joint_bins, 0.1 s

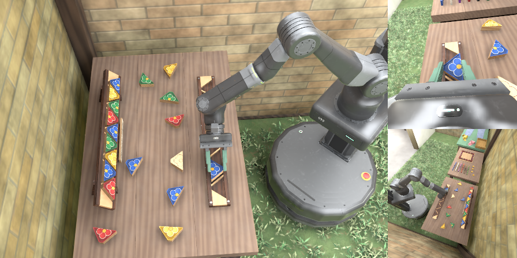R joints 34 59 66 64 64 64, 645 -214 60, 56 60 -58, 73 -69 0, 43. Torso joints 420. Base. Camera 1147 149 1264, -39 -37 -84, -68 73 0

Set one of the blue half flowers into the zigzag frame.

128 130 128 129 127 126 76 128 128 128 128
